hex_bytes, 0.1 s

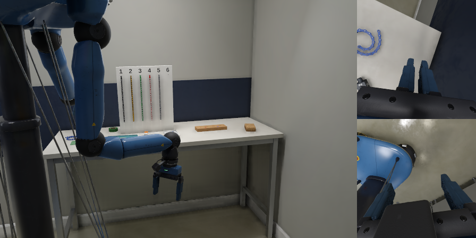R -60 557 1031, -10 99 -11, 92 5 -39, 94. L -703 361 1793, -39 92 10, -34 -24 91, 14. Base. Camera 1283, 0 23 97, 100 2 0

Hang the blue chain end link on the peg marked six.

800800800800800800000800800800800800800DB28247E77FF
